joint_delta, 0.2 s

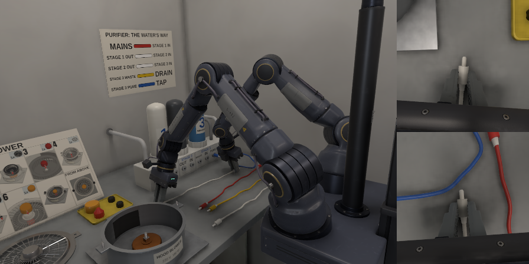R joints -36 59 -33 91 -13 48 122, 492 -153 17, -4 -33 -94, -99 12 0, 13. L joints -22 56 -31 88 -23 43 103, 539 257 16, 4 35 -94, 99 -12 0, 13. Torso joints 512. Base. Camera -203 792 528, 67 -69 -27, -73 -68 -6

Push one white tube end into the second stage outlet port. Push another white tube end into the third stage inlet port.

R490488499514495499497487 L499489505502492506493487 B500500500
